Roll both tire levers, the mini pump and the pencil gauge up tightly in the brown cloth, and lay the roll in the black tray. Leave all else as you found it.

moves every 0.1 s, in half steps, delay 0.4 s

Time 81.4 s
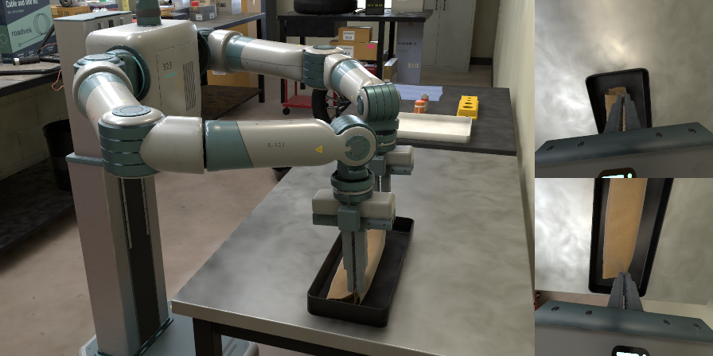C522 R537638455507600498594493465004e447567457 L559637513506600498594493465006e534567598

R500496504 L498496506
R500494506 L499496510
hold
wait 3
R498496502500500500526 L498498504500500500524
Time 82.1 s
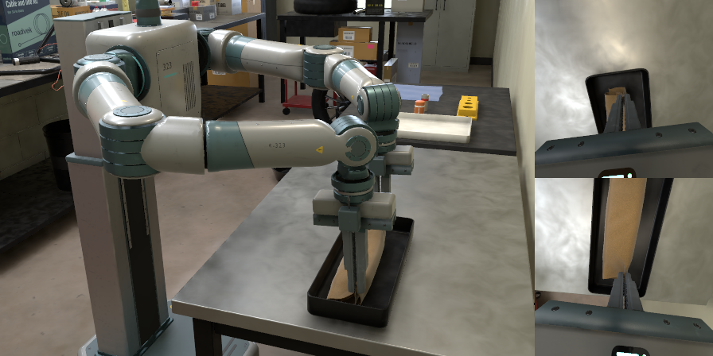C522 R537638455507600498594493465004e447567457 L559637513507600498594493466006e534567599

hold
hold
hold
hold
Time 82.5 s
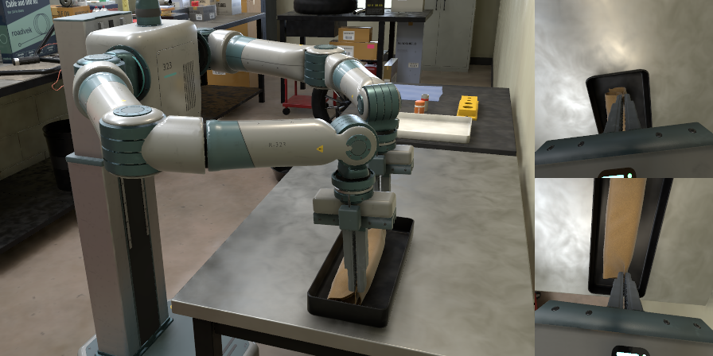C522 R537637456507600498594493465004e447567457 L559637514506600498594493466006e535567599

hold
R498494502 L498494502
R498486502 L496486502
R498474504 L496474504
